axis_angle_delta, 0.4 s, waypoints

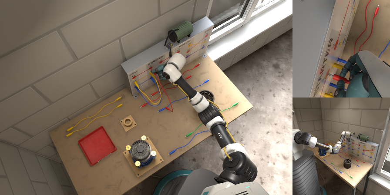R 587 -465 219, 71 48 -51, -23 -52 -82, 0, tips 17 35 106, 19 56 108, 6 45 63, -10 43 56, -22 42 51. Base. Camera 215 75 1418, 25 -30 -92, -84 -54 -5

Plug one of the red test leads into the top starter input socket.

position: 0.5 -0.3 0.0; rotation: -0.13 -0.66 -0.74 0.1; gripper: 0.0; thumb: 0.1 0.5 -0.2; index: 0.1 -0.6 -0.3; middle: 0.0 0.0 0.1; ring: 0.0 0.0 0.0; little: 0.0 0.0 0.0
base: 0.0 0.0 0.0
